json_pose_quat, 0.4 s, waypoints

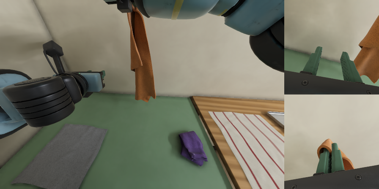R 642 33 1371, 97 -16 -17, -15 -99 4, 3. L 528 174 1165, 97 2 -23, 1 -100 -1, 40. Base. Head 0 38. Camera 200 1 1323, 79 0 -62, 0 -100 0
{"right": {"position": [0.642, 0.033, 1.371], "rotation": [0.063, 0.763, -0.046, 0.641], "gripper": 0.003}, "left": {"position": [0.528, 0.174, 1.165], "rotation": [0.007, -0.783, -0.003, -0.622], "gripper": 0.040}, "base": [0.000, 0.000, 0.000], "head": [0.002, 0.665]}

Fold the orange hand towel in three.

{"right": {"position": [0.635, 0.035, 1.341], "rotation": [0.081, 0.761, -0.098, 0.637], "gripper": 0.000}, "left": {"position": [0.522, 0.134, 1.117], "rotation": [0.023, -0.778, -0.027, -0.628]}}
